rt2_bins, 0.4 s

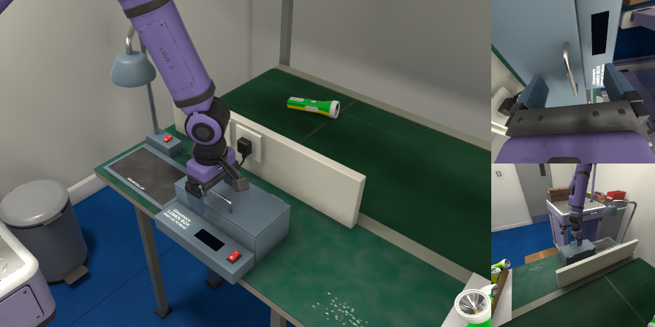R 711 -318 873, 1 -1 -100, -100 -1 -1, 94. Camera 230 -844 1529, 58 52 -63, 67 -75 -1

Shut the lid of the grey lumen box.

0 124 126 154 130 130 128 0
